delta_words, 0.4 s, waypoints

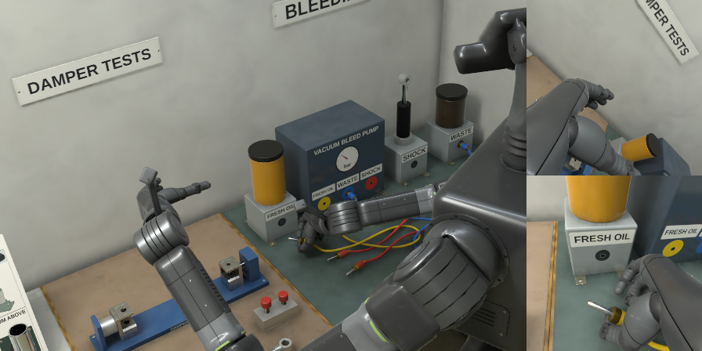R -4 1100 1369, -50 86 5, 1 -5 100, 9, tips 18 30 106, 18 65 108, 6 43 74, -10 40 66, -22 39 59. L -223 737 1119, 49 17 86, 87 -21 -45, 96, tips 15 12 123, 21 -106 124, 4 -106 125, -13 -107 122, -28 -104 102. Base. Camera 1124, -5 54 84, 100 8 0

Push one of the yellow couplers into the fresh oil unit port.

R left 1 down 7 near 4 tipnear 1 ccw 1 tipright 1 open 19t497486502i498514501m500500500r500500499l500500500 L near 1 tipaway 0 B500500500
